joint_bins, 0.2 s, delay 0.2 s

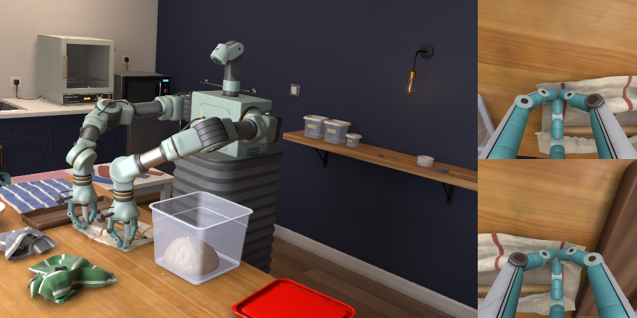R joints 90 9 -115 60 -99 83 -45, 593 -69 913, -4 -1 -100, -34 -94 2, 3, tips 0 -10 144, 8 3 143, -8 4 143. L joints 97 18 -125 76 -92 72 -19, 562 128 915, -5 0 -100, 64 -77 -3, 4, tips 0 11 146, 8 -5 146, -8 -5 146. Torso joints 435. Base. Camera 1332 1321 1579, -70 -67 -25, -70 70 9

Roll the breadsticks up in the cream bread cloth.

128 128 128 128 128 128 128 1 128 128 128 128 128 128 128 128 128 128 127 127 128 127 128 129 0 128 125 128 127 129 127 130 129 128 128 128 128 128
